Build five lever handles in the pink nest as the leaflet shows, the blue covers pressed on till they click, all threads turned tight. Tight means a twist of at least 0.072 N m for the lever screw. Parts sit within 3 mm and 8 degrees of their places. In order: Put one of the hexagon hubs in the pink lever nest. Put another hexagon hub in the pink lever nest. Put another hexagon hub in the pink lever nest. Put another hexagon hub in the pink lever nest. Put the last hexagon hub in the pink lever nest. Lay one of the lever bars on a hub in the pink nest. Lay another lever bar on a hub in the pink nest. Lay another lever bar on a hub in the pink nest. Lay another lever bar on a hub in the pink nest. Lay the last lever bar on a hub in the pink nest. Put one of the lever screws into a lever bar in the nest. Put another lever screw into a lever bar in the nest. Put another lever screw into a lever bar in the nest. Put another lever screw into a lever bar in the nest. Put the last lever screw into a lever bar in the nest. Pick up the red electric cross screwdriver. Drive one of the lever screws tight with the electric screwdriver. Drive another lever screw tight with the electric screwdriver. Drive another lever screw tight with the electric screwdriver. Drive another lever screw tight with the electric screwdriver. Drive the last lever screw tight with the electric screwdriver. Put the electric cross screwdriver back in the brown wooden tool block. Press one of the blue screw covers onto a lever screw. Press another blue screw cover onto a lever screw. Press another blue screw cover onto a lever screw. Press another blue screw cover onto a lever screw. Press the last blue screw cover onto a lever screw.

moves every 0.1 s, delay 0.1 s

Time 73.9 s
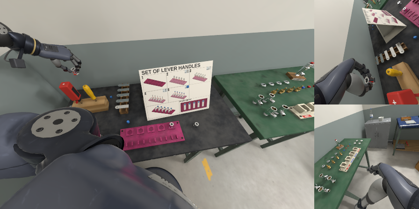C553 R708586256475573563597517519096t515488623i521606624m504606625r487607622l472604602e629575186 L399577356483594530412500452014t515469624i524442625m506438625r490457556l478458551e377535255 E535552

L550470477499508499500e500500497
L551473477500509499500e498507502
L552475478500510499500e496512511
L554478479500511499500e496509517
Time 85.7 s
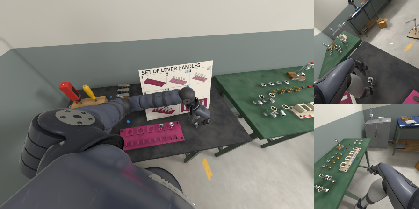C553 R708586256475573563597517519096t515488623i521606624m504606625r487607622l472604602e629575186 L557635316500600500400500509037t515480624i524427626m506427625r490460566l479461559e457609324 E535552

L500510500t500496500i500506500m500505500
L500507500t500496500i500506500m500505500
L500504500t500495500i500506500m500505500
Lt500495500i500506500m500505500
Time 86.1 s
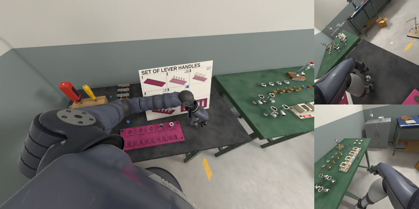C553 R708586256475573563597517519096t515488623i521606624m504606625r487607622l472604602e629575186 L557640317500600500400500509026t515475625i524435626m506433625r490460566l479461559e456610323 E535552

Lt500495500i500506500m500505500
Lt500495500i500500499m500505500
Lt500500499m500505500
Lt501493498i499505499m500502499
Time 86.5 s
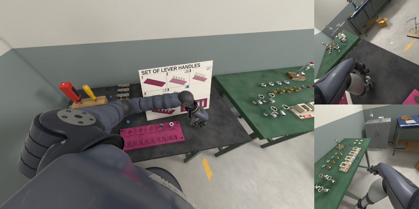C553 R708586256475573563597517519096t515488623i521606624m504606625r487607622l472604602e629575186 L557640317500600500400500509017t515471625i524439626m506438625r490460566l479461559e456610323 E535552

Lt501488496i499509498m500504497r500500497l501500498
Lt501490498i499507499m500502498
Lt501489497m500503498r500500497l501499497
Lt501488497i498506498m499504498r500500497l501500497
